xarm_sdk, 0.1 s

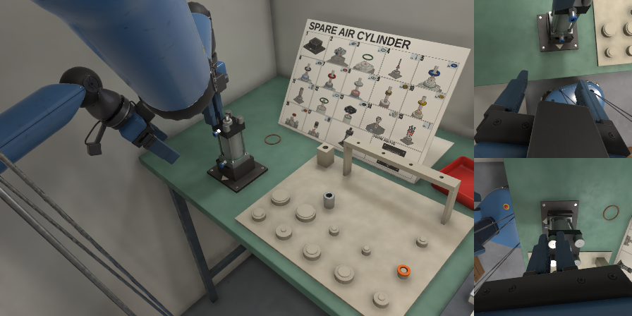R 477 165 973, 0 0 -100, 100 4 0, 15. L 354 205 954, 46 -20 -86, -39 -92 0, 80. Base. Camera -8 -416 1431, 53 58 -61, 64 -75 -15
right.set_servo_cartesian([477.4, 165.0, 973.2, 179.9, -0.3, 92.4])
right.set_gripper_position(132)
left.set_servo_cartesian([353.7, 205.2, 954.5, 179.8, -30.2, -22.8])
left.set_gripper_position(724)
base.move(0.0, 0.0, 0.0)

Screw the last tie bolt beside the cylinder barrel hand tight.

right.set_servo_cartesian([477.7, 164.5, 972.9, 179.9, -0.3, 92.2])
right.set_gripper_position(268)
left.set_servo_cartesian([353.9, 204.9, 954.5, 179.8, -30.2, -22.8])
base.move(0.0, -0.2, 0.0)
